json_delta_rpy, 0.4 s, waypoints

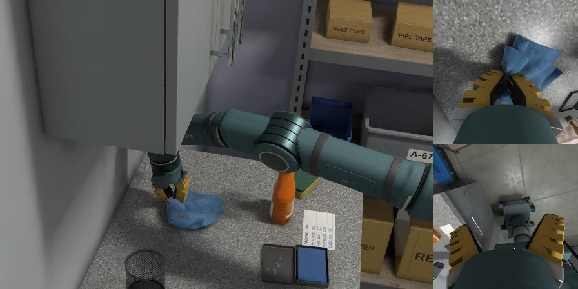R 459 75 248, 0 0 -100, 0 -100 0, 87. L 217 802 30, 2 -21 -98, 5 -98 21, 2. Camera -905 384 1058, 78 22 -59, 31 -95 5

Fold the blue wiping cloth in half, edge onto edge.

{"right": {"position": {"x": 0.1, "y": 0.0, "z": 0.0}}, "left": {"position": {"x": 0.2, "y": -0.1, "z": 0.0}, "grip": 0.32}}
